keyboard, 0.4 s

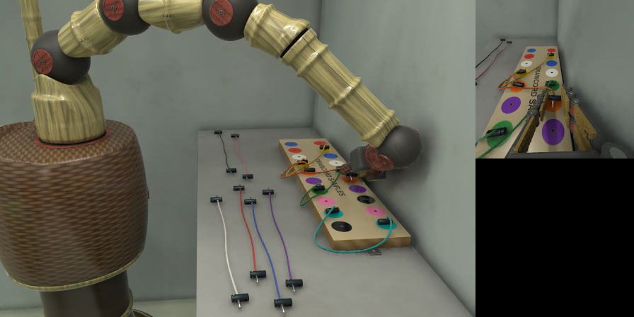R 297 419 962, -4 54 84, 100 -5 7, 29. Base. Camera 475, 0 37 93, 100 0 0

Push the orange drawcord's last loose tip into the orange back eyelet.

> a1 r1 s3 k18 e1 l2 x3
